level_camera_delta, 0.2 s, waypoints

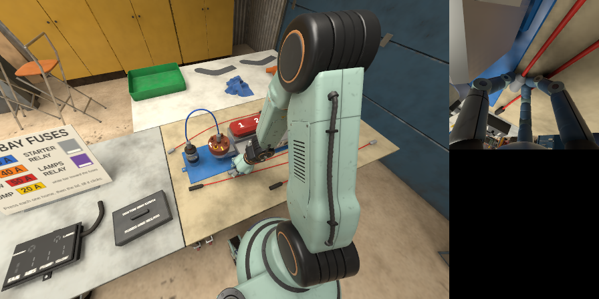R 50 680 338, -36 93 5, 35 18 -92, 12, tips 0 -24 148, 8 6 146, -3 6 143. Base. Head -20 55. Camera 697, 0 82 57, 100 0 0

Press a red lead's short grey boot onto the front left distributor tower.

R499495498499500499488t500521492i487491491m512484487 B500500500
